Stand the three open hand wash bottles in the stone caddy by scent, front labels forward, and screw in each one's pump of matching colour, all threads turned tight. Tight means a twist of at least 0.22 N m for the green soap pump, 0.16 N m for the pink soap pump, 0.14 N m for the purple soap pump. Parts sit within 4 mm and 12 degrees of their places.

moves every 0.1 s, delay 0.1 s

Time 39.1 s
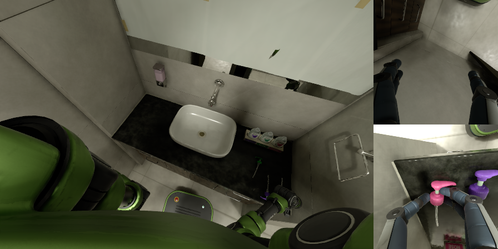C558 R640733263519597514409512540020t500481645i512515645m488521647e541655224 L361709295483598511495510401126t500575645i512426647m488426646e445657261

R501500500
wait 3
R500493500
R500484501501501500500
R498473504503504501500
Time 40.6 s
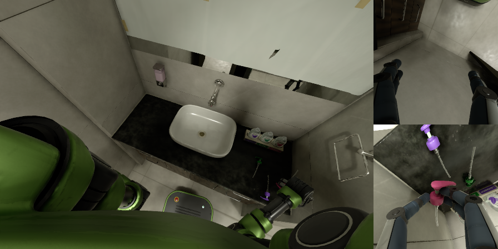C558 R638708278519589542435480573020t500481645i512515645m488521647e542655223 L361709295483598511495510401126t500575645i512426647m488426646e445657261

R499477536527531515500
R501478537527531516500
R502479538527530517500
R504480538527529519500
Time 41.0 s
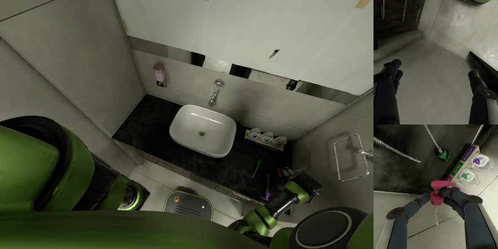C558 R637699292525575561471445579020t500481645i512515645m488521647e546656226 L361709295483598511495510401126t500575645i512426647m488426646e445657261

R506480537527529520500
R507480537527529521500
R509480537527528521500
R510481536527527522500
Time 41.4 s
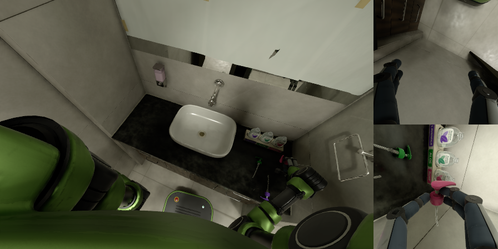C558 R639692306534559573512420559020t500481645i512515645m488521647e551657229 L361709295483598511495510401126t500575645i512426647m488426646e445657261

R512481536527527522500
R513482535527526523500
R515481535528525523500
R516481535528524524500
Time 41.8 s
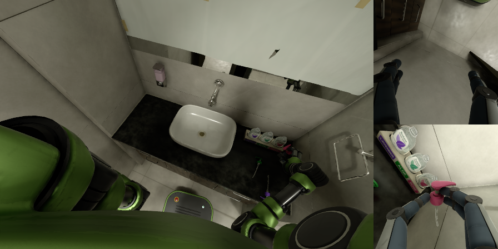C558 R644685319546545577548415521020t500481645i512515645m488521647e556657232 L361709295483598511495510401126t500575645i512426647m488426646e445657261

R517481535529524524500
R517481534529523524500
R518481533529522524500
R518481532529521523500
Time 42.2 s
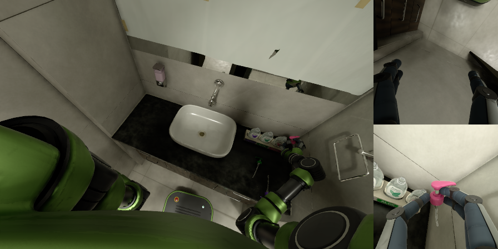C558 R650678332557533575570433476020t500481645i512515645m488521647e561656236 L361709295483598511495510401126t500575645i512426647m488426646e444657261

R517482531529520522500
R516484527527518520500
R514485524525516518500
R512488519520513515500
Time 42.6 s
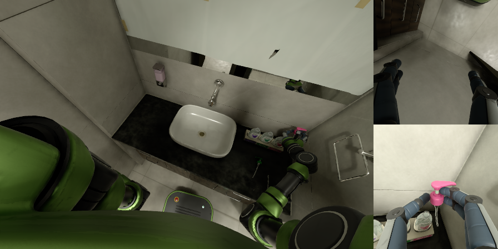C558 R656672343567525569574468440020t500481645i512515645m488521647e565656239 L361709295483598511495510401126t500575645i512426647m488426646e444657261

R508490515516510511500
R505494508509506506500
hold
hold
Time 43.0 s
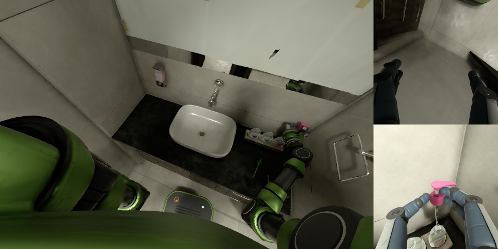C558 R660668349573522565567493426020t500481645i512515645m488521647e567655242 L361709295483598511495510401126t500575645i512426647m488426646e444657260

R500499499501500500500
hold
hold
hold
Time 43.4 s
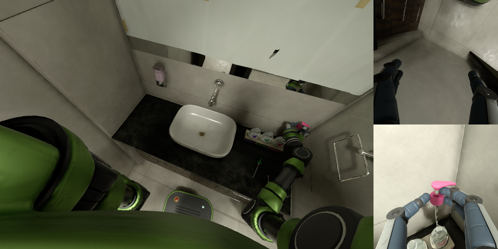C558 R660668350573521565567494426020t500481645i512515645m488521647e567655242 L361709295483598511495510401126t500575645i512426647m488426646e444657261

hold
hold
R499498498
hold
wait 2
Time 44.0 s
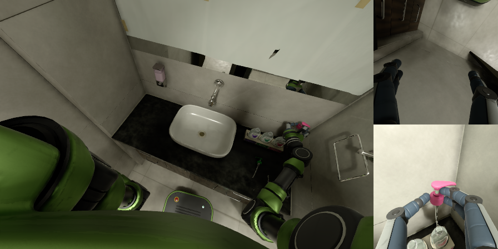C558 R660668349573521565567494426020t500481645i512515645m488521647e567655242 L361709295483598511495510401126t500575645i512426647m488426646e444657261

R499500499499500499500
R498502498498500497500
R497506498497500497500
R497511498497500497500t500508498m500487495
R498517498
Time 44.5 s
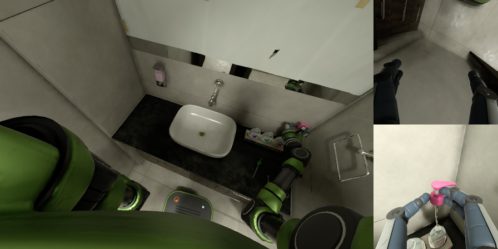C558 R659669349574521564567491426020t500481645i512515645m488521647e566655242 L361709295483598511495510401126t500575645i512426647m488426646e444657261

R499524498
R500531498
R501537498
R502540497
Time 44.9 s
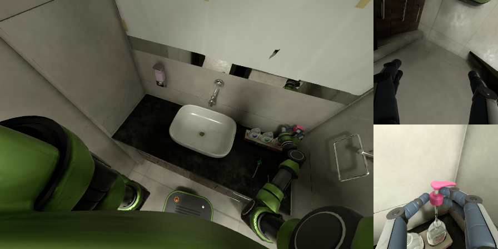C558 R659678349574521564567489426020t500480645i512515645m488520646e566655242 L361709295483598511495510401126t500575645i512426647m488426646e445657261

R502541497
R502538497
R501534498
R500526498
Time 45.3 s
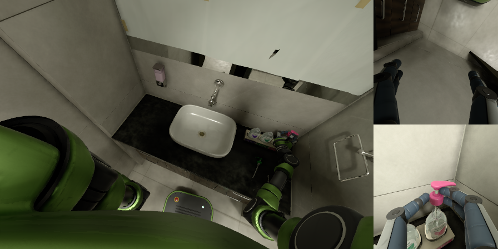C558 R660692348574521564567489426020t500480645i512515645m488520646e568655244 L361709295483598511495510401126t500575645i512426647m488426646e444657261

R500519499
R500510499
R500505499499500500500
hold
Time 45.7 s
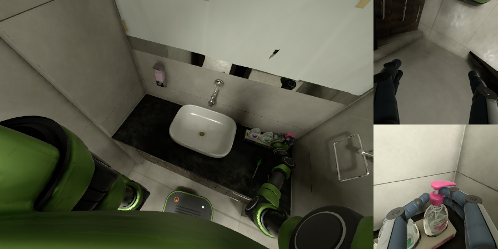C558 R660699348574521564567489426020t500480645i512515645m488520646e570654245 L361709295483598511495510401126t500575645i512426647m488426646e444657261

hold
hold
R500501500495500495500
R499504502490500491500
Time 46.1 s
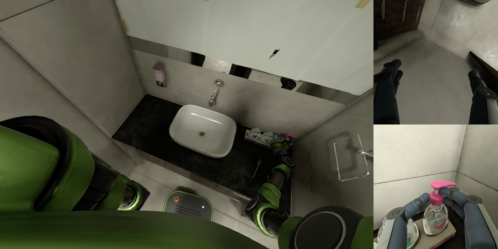C558 R660699348574521564567488426020t500480645i512515645m488520646e571654245 L361709295483598511495510401126t500575645i512426647m488426646e444657261

R499504502489500489500
R499503501491500491500
R501501498
R502501496
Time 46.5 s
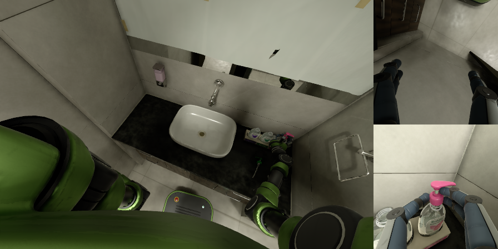C558 R660700349577520561564472429020t500480645i512515645m488520646e570654246 L361709295483598511495510401126t500575645i512426647m488426646e444657260

R503500496502500502500
R502501497506500506500
R502501498509500509500
R501502498510500509500t500507498i500498499m500491497
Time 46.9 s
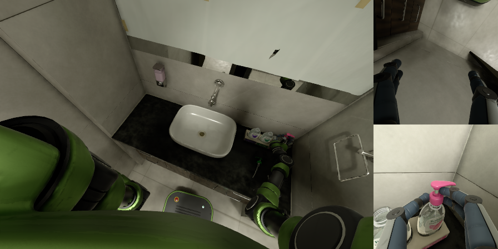C558 R661701348576520562565476428020t500480645i512515645m488520646e571654246 L361709295483598511495510401126t500575645i512426647m488426646e445657261

R501503498508500507500t500502499i500499500m500497499
R501503498506500505500t500499500i500501500m500501500
R501504498t500498500i500502500m500502500
R501504498500500503500t500499500i500501500m500501500
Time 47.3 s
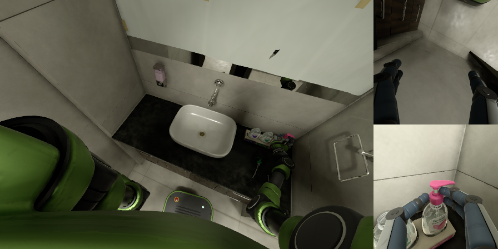C558 R661701348574520564567488426023t500478645i512515645m488522647e572654247 L361709295483598511495510401126t500575645i512426647m488426646e445657261

R500501500495502510500t500499500i500502500m500501500
R500497501489504519500t500494500i500509501m500506500
R500495501485507525500t500493500i500513501
R501494501482508530500
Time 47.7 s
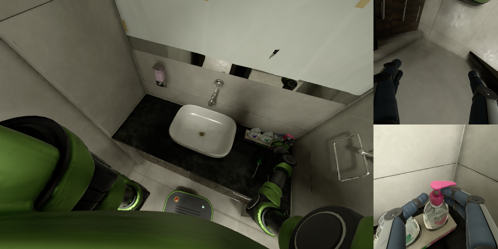C558 R660702348572536560566492425031t500474646i512521646m488525647e571654246 L361708295483598511495510401126t500575645i512426647m488426646e444657260

R501495502480510533500t500498500i500505501
R502496502478510536500
R503497503477511537500
R503497502478510535500
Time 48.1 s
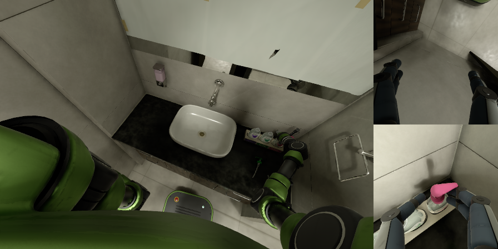C558 R661701349555573540560499420040t500471646i512528647m488528647e577652252 L361709295483598511495510401126t500575645i512426647m488426646e445657261

R502497500485507524500
hold
hold
hold
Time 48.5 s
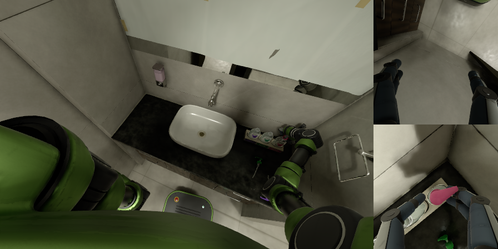C558 R661701349536591523553500415040t500471646i512528647m488528647e587645262 L361708294483598511495510401126t500575645i512426647m488426646e444656260

hold
R499500500
Rt500502500i500498500m500498500
R500502500t500503499i500497499
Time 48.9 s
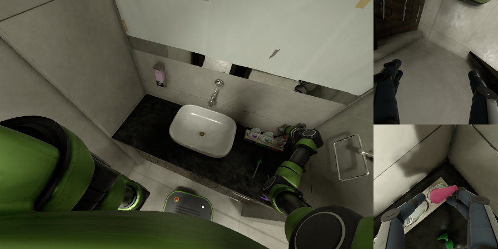C558 R661701349536591523553500415040t500471646i512528647m488528647e588645262 L361709295483598511495510401126t500575645i512426647m488426646e445657261

R500503500t500501500i500499500m500499500
Rt500505500i500495500m500495500
hold
Rt500505500i500495500m500495500
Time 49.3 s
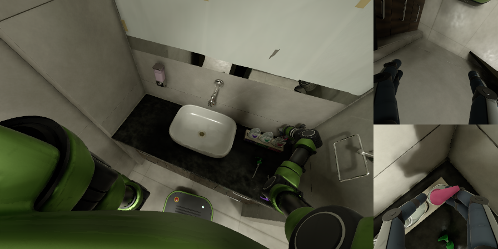C558 R661702349536591523553500415033t500475645i512524647m488525647e588645262 L361709294483598511495510401126t500575645i512426647m488426646e444657260

Rt500505500i500495500m500495500
Rt500501500i500499500m500499500
Rt500503499i500497499m500498499
Rt500504498i500496498m500497498
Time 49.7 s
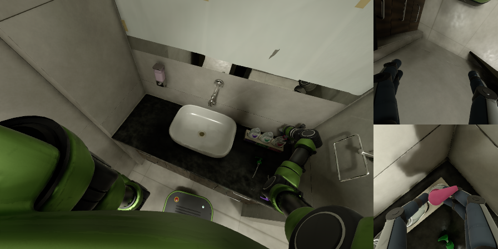C558 R661702350536591523553500415025t500479645i512522647m488521647e588645262 L361709295483598511495510401126t500575645i512426647m488426646e444657260

R500500499500501500500t500503499i500497499m500498499
R499500500500508500500t500503499m500498499
R499501500500520500500i500497499
R499502501499531500500t500505499i500495499m500496500
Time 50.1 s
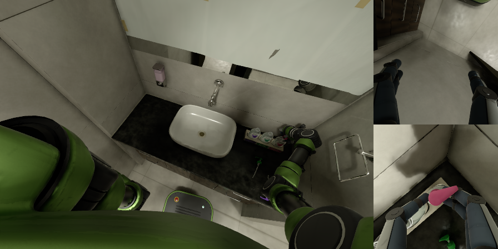C558 R661702350537591521549500413023t500480645i512521646m488521646e587645262 L361708295483598511495510401126t500575645i512426647m488426646e444657260

R499502501499539500500
R499500502500543500500t500506498i500494498m500494499
R499500503501545499500
R500500503501542499500
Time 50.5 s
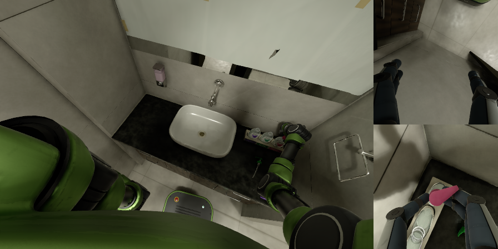C558 R661703350542591501504499400022t500481645i512520646m488520646e584645265 L361709295483598511495510401126t500575645i512426647m488426646e445657261

R500500503501538499500
R501500502501527500500t500502499i500497499m500498499
R500500500500513500500t500499500i500501500m500501500
R500500498499494502500t500498500i500502500m500502500
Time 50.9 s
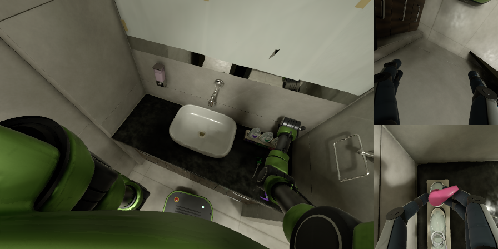C558 R661703350539591485464500407023t500480644i512521646m488521646e583642271 L361709295483598511495510401126t500575645i512426647m488426646e444657260

R499500497498476504500t500497500i500503500m500503500
R500500496497462505500t500496500i500504500m500504500
R500499496496453506500t500495500i500505500m500505500
R501498497495446506500t500495500
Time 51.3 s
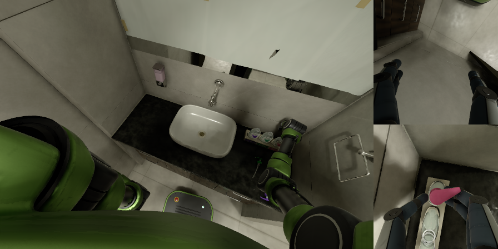C558 R661703350538592493492496400031t500477644i512525646m488524646e584643269 L361709294483598511495510401126t500575645i512426647m488426646e444656260

R501498498493442505500t500497501
R501498499492439504500t500498501
R501498499492438503500
R500498498492439501500
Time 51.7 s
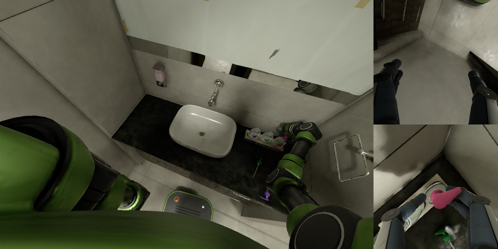C558 R661703350532594509558488420038t500472645i512528646m488527646e591641269 L361709295483598511495510401126t500575645i512426647m488426646e444657261

R500498498492442499500t500501500i500499500m500499500
R500498497492447498500t500505500i500491500m500495500
R500498498493453497500
R499498498495467498500t500505500i500496500m500495500
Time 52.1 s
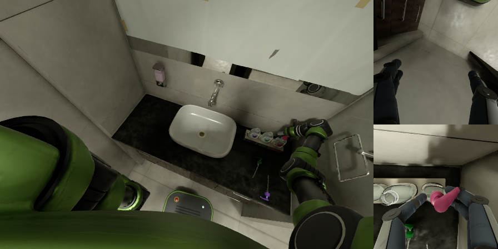C558 R661703349523595519595482476032t500475645i512524646m488525646e602631275 L361708294483598511495510401126t500575645i512426647m488426646e444657260

R498498499497484499500t500505500i500496500m500495500
R498498499499506500500t500501500i500500501m500500501
R499498500500525500500t500503499i500497499m500498499
R499499501500540500500t500505498i500496498m500496498
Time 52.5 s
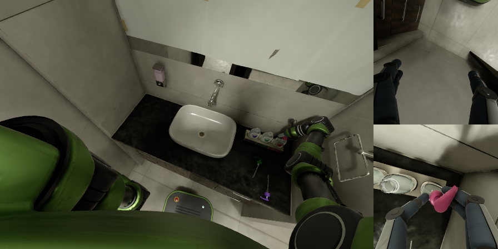C558 R661703349521596519598480491025t500479646i512520647m488522647e605625279 L361708294483598511495510401126t500575645i512426647m488426646e444656260

R498499502500550500500
R499499502500556499500t500505498i500496499m500495499
R499499502500560499500t500505499
R499499502500562500500m500494499
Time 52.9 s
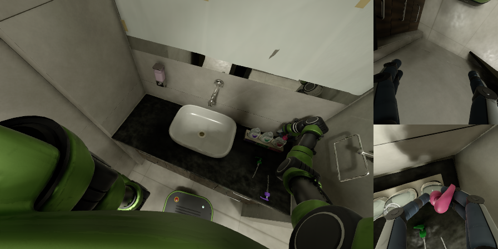C558 R661703350529596503575479438023t500480645i512518646m488522646e599632276 L361708294483598511495510401126t500575645i512426647m488426646e444657260

R499499502501564500500t500506498i500495499
R500499502501562500500t500507498i500494499m500493498
R501500502501559499500
R501500502500554499500
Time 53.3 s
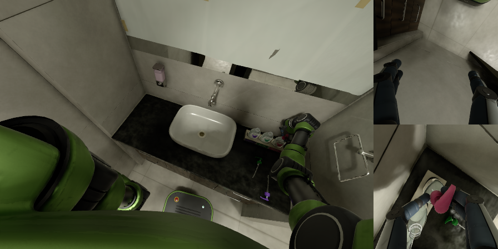C558 R661703350523596482512479403022t500481645i512518646m488521647e595634277 L361709294483598511495510401126t500575645i512426647m488426646e444657260

R501500501500548499500t500506498i500495498
R500500500500534499500t500503499i500498499m500497499
R500500499500516499500t500499500i500501500m500501500
R499500498500494500500t500498500i500502500m500502500
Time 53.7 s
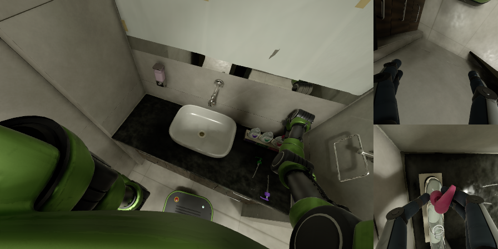C558 R662703350512596473461480410022t500481645i512519646m488522647e596630282 L361709294483598511495510401126t500575645i512426647m488426646e444656260

R498500498500475500500t500497500i500503500m500503500
R498500497500461500500t500496500i500504500m500504500
R498499497500451500500t500494500i500507500m500504500
R498499496500444500500m500502500
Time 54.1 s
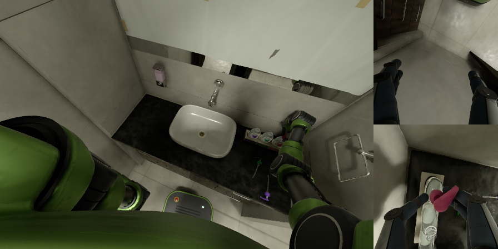C558 R661703350519596478490479403030t500477645i512523646m488526647e595632280 L361708294483598511495510401126t500575645i512426647m488426646e444656260

R498499497501440501500t500497501i500503500
R499499497501438501500t500498501
R499499497501437500500
R500499497501438500500
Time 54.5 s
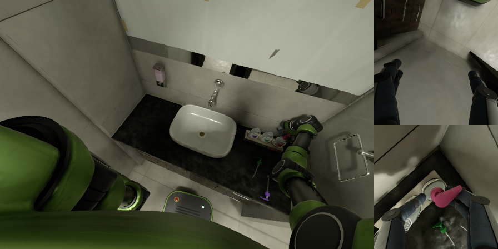C558 R661703350529596496557479420037t500472646i512527646m488527647e596634276 L361709294483598511495510401126t500575645i512426647m488426646e444657260

R500499497500440500500t500502500i500499500m500498500
R501498497500445501500t500503499
R500498497500451501500t500506498i500496499m500495499
R500498497500466501500t500501500i500500501m500499500
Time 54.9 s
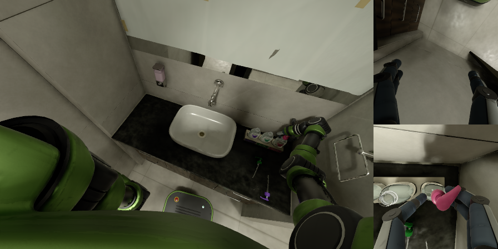C558 R661703349525596516595479477034t500474645i512526646m488525647e602629277 L361708294483598511495510401126t500575645i512426647m488426646e444657260

R499498498500482500500t500501500i500499500m500499500
Rt500499501
Ri500498500
Ri500499500
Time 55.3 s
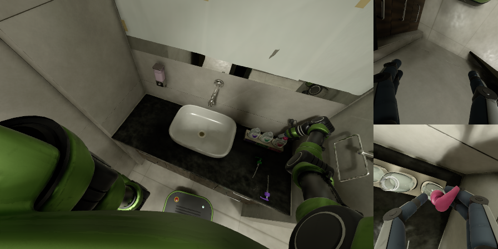C558 R661703349520596521598480499032t500475645i512525646m488524646e606624279 L361708294483598511495510401126t500575645i512426647m488426646e444656260

R499499499500500500500
Rt500502500i500499500m500499500
R499499499500501500500t500505500i500495500m500495500
R499499497500503500500t500505500
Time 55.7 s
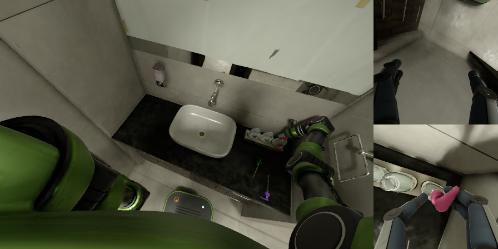C558 R661703349520596521598480499030t500476645i512524646m488524647e606624280 L361708294483598511495510401126t500575645i512426647m488426646e444657260

R499499498500513500500i500495500m500495500
R499499499500526500500t500502499i500500499m500499499
R499499501500540500500t500504498i500499499m500497498
R498499501500549500500t500503499m500497499
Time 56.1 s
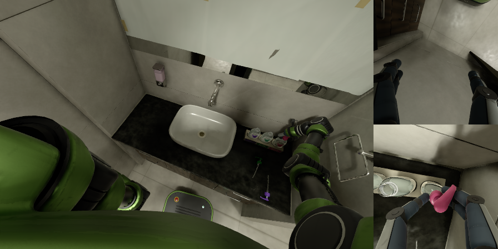C558 R661703349524596516596480480024t500479645i512520646m488522647e604627278 L361708294483598511495510401126t500575645i512426647m488426646e444657260

R499499501500555500500i500498500m500495499
R499499501501560499500t500503500
R499499502501562499500t500504499i500498500m500494499
R500499502501563499500t500505498i500497499m500494498
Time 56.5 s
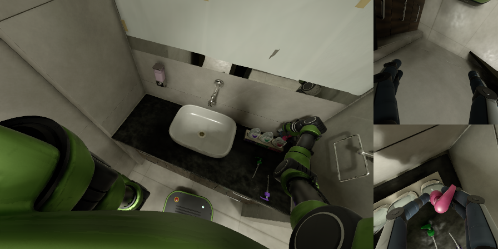C558 R661703349529596497562479425023t500480645i512519646m488522647e598633275 L361708294483598511495510401126t500575645i512426647m488426646e444657260

R500499502501562500500t500506498m500493498
R501499502500560500500t500506498i500496499m500492498
R501499502500554500500t500507498i500496499
R501499501500548499500t500506498
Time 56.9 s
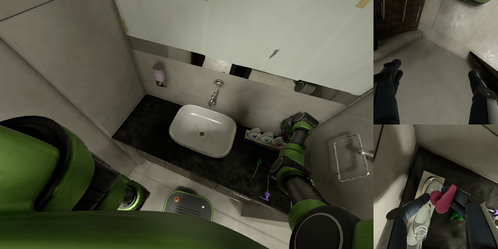C558 R662703349520596478495479402022t500481645i512519646m488521647e595634278 L361709294483598511495510401126t500575645i512426647m488426646e444657260

R500499500501534499500t500503499i500498499m500497499
R500499499501516499500t500499500i500501500m500501500
R499499498500494500500t500498500i500502500m500502500
R498499498500475500500t500497500i500503500m500503500
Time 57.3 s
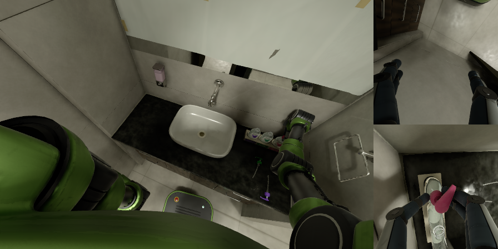C558 R662703350512596474461480410024t500480645i512520646m488523647e595630282 L361709294483598511495510401126t500575645i512426647m488426646e444656260

R497499497500461500500t500496500i500504500m500504500
R497499497500451500500t500494500i500505500
R497499497500444500500i500505501
R498499498500440500500
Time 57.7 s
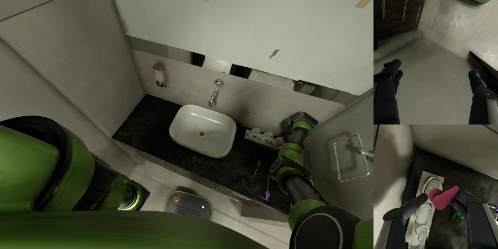C558 R661703349523596481506479402034t500474645i512524646m488526647e594634278 L361709294483598511495510401126t500575645i512426647m488426646e444657260

R499499497501437501500
R500499497501436501500t500499501
R500499497501438501500
R500499497501441500500t500501501i500498500m500497500
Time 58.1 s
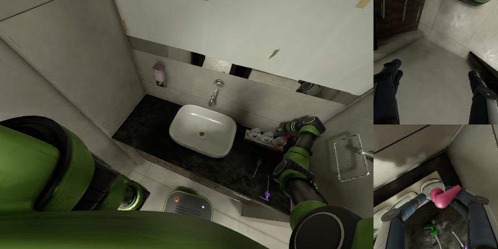C558 R661703349529596501571479433037t500472645i512527647m488527647e597634275 L361709294483598511495510401126t500575645i512426647m488426646e444657260

R500499497500446500500t500505500i500494500m500494500
R500499497500452500500t500506500
R500498498500466501500t500506500i500494500m500494500
R499498499500484501500t500501499i500499499m500498499
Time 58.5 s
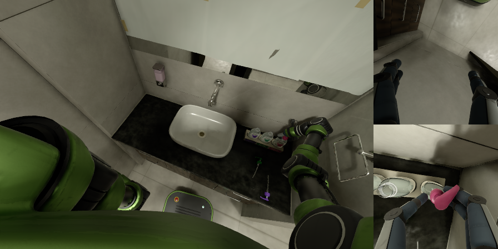C558 R661703348523596519597479489028t500477646i512522647m488522647e603628277 L361708294483598511495510401126t500575645i512426647m488426646e444657260

R499499500500506500500t500503499i500497499m500497499
R499499500500525500500t500506497i500495498m500495498
R498499501500540500500t500507497
R498499501500549500500t500508498i500494499m500493498
